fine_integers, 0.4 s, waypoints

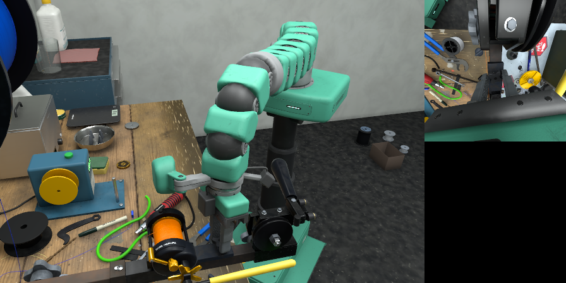R 806 172 197, 14 3 -99, 51 85 10, 29. Camera 1239 422 736, -72 -45 -53, -53 85 0
80621,17199,19683,8117,29068,1060,2931

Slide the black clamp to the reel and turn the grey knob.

80785,16897,19714,10877,28196,1239,1878
